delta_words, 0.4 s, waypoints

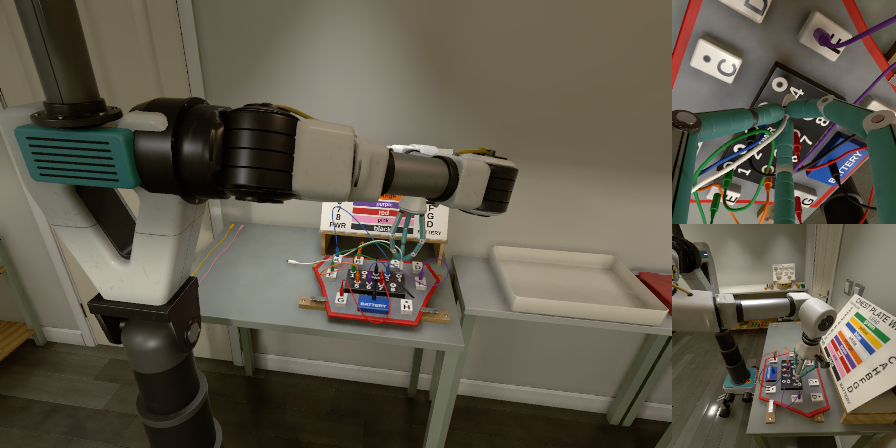R 204 585 928, -12 99 -12, -14 -13 -98, 3, tips 0 -6 200, 9 4 201, -6 4 200. Base. Camera 1549, 1 46 89, 100 -2 0

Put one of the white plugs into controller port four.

R down 3 tipaway 2 close 2t500502499i493497498m504498499 B500500500
